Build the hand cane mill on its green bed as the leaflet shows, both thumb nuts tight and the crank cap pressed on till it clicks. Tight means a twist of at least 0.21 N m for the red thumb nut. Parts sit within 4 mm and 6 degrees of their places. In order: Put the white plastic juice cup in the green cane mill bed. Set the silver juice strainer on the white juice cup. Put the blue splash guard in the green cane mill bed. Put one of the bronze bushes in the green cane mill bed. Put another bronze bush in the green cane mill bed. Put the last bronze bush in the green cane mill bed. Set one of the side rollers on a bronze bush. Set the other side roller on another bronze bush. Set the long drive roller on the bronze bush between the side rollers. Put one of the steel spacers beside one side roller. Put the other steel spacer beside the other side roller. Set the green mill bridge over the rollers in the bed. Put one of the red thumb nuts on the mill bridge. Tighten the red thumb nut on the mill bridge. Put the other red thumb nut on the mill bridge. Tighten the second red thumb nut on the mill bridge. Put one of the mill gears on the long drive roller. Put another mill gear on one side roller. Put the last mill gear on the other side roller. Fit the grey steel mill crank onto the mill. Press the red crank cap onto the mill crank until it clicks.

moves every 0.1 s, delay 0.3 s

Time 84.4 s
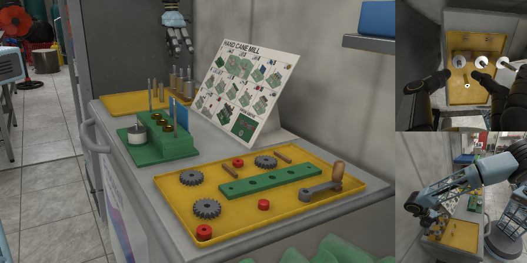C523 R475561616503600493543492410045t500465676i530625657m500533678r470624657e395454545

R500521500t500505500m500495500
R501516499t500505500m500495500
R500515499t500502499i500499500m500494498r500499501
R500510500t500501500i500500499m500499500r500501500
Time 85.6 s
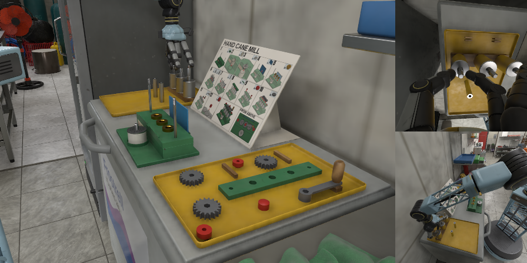C523 R475575615503600493543492410023t500475676i530625657m500522678r470623658e396460547

Rt500505500m500496500
Rt500505500m500496500
Rt500505500m500496500
Rt500505500m500496500
Rt500500499m500496500
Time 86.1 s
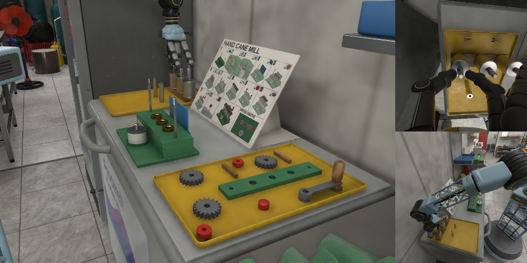C523 R475575615503600493543492410016t500479676i530625657m500518678r470623659e396460547

Rt500499499m500496500
Rt500510496i500498501m500488495r500500499
Rt500520492i500495504m500475487r500497503
R500498500t500527488i500493506m500466480r500493505
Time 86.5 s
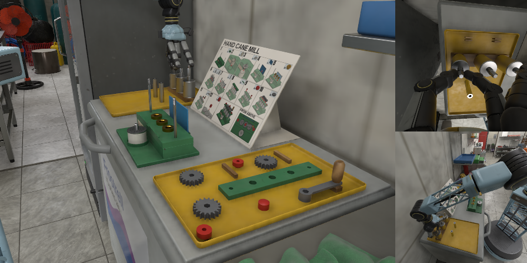C523 R475575615503600493543492410010t500481676i530625657m500514678r470623659e396460547

R500490500t500525488i500492506m500466480r500493506
R500479500i500492506m500465480r500492506
R500466500i500492506r500492505
R499455499i500492505r500493505
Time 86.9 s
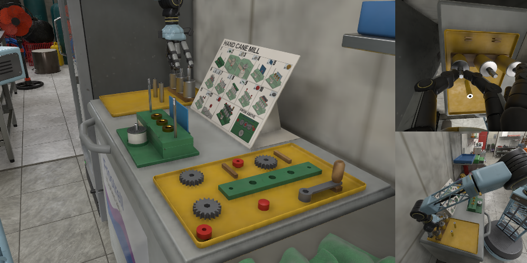C523 R475575615503600493543492410005t500485675i530617663m500513677r470616665e396460547

R500447497500499499500i500492505r500493504
R499442494500497500500i500492505r500494504
R499445488500494500500i500492505r500496502
R499452481500491500500i500493504r500497502
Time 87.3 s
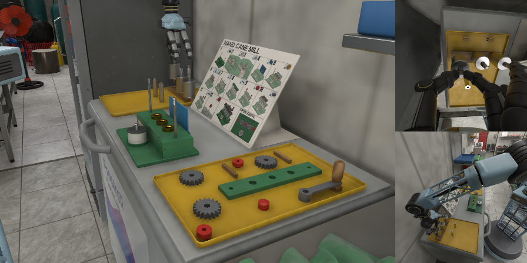C523 R475558615504600493544492410005t500485675i530607670m500513677r470607671e394451544

R498463473499487500500
R497470466499484501500
R497479459499481501500
R498483453500479500500i500499500m500465479r500501499
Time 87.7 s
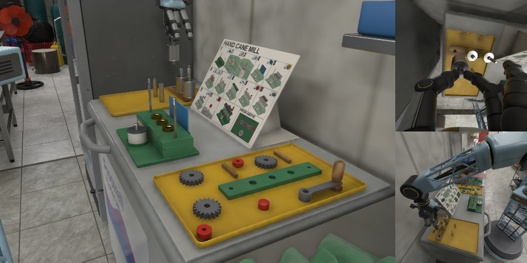C523 R474539608505600494555492417005t500485675i530599675m500513678r470602674e390436536

R497487450500477500500
R497488448500476500500i500498500r500500499
R497490448499475500500i500497501r500498501
R497490447499475500500r500496502
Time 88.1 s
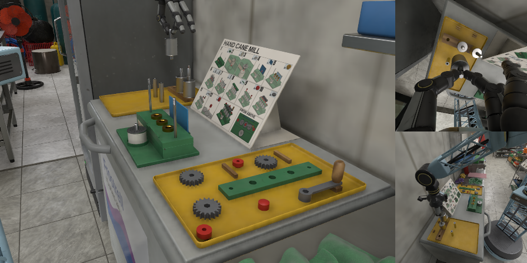C523 R473533589507600496577492437005t500485675i530597675m500513677r470602674e387420523

R496490446499475501500
R497489446500475501500
R497489446500475500500
R497490446499475500500r500498501
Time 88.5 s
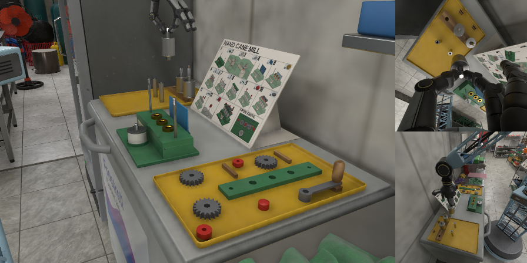C523 R472530567508600498595492470005t500485675i530595676m500513677r470599675e386406506

R497490446499475501500
R497491447499475501500
R498492446500475500500
R497494446500475500500
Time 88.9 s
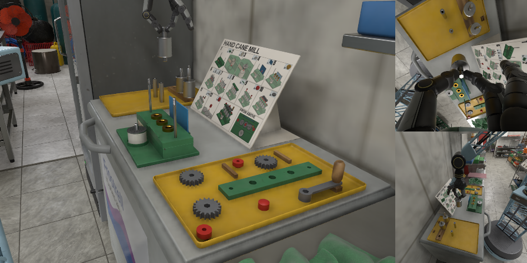C523 R471527544508600501599492507005t500485675i530595676m500513677r470597676e385395488

R497496447500475501500
R497497447499475501500
R497497449499476500500
R497498451500477500500
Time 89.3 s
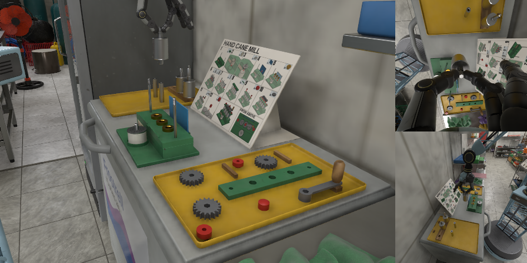C523 R470526522507600504590492543005t500485675i530595676m500513677r470597676e383389472

R497503457500480501500
R499510464499483501500
R500522473499487500500
R499534480500490500500
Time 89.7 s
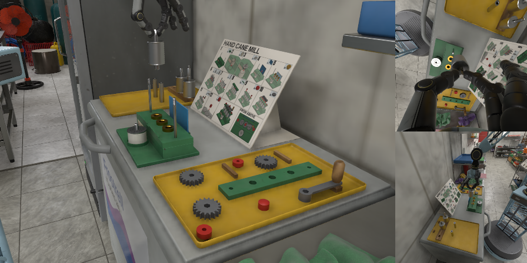C523 R468526501506600506571492570005t500485675i530595676m500513677r470597676e381386461

R499544487500494500500
R499548493
R499541497499499500500
R499527499
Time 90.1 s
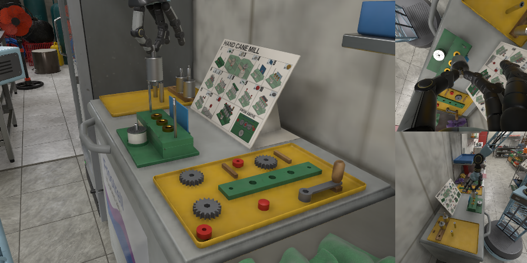C523 R468538492504600507560492580005t500485675i530595676m500513677r470597676e386387461

R499512500
hold
hold
hold
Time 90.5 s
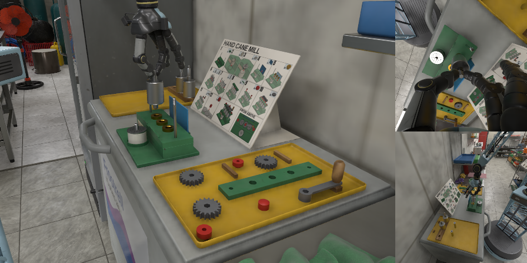C523 R468555491504600506558493581005t500485675i530595676m500513677r470597676e399393468

hold
R500499500
R500502500
R500503500
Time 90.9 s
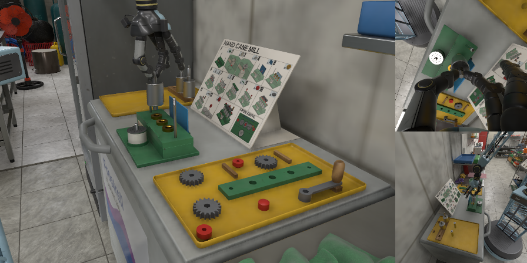C523 R468555491504600506558493581005t500485675i530595676m500513677r470597676e399393468

R500503500
R500502500
R500503500
R500503500t500523489m500464478
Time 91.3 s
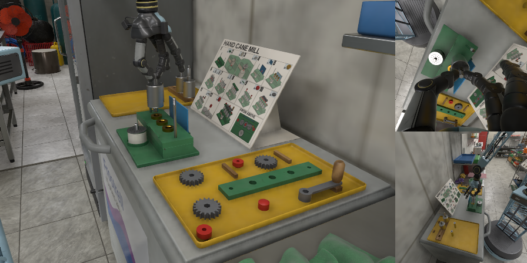C523 R468557492504600506558493581005t500485675i530595676m500513677r470597676e400394469

R500503500
R500503500
R499503500
hold
